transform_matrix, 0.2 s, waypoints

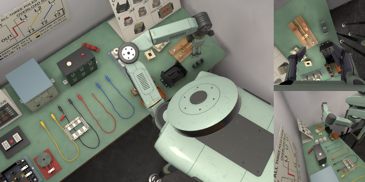R 325 -426 180, 0 1 -100, -71 70 0, 82. Base. Camera 180 390 1623, 17 -30 -94, -84 -54 2
matrix: -0.699 -0.715 0.004 0.325 -0.715 0.699 0.006 -0.426 -0.007 0.001 -1.000 0.180; gripper: 0.082
base: 0.000 0.000 0.000

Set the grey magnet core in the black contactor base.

matrix: -0.390 -0.921 -0.004 0.276 -0.921 0.390 0.001 -0.446 0.000 0.004 -1.000 0.116; gripper: 0.044
base: -0.001 0.000 0.000
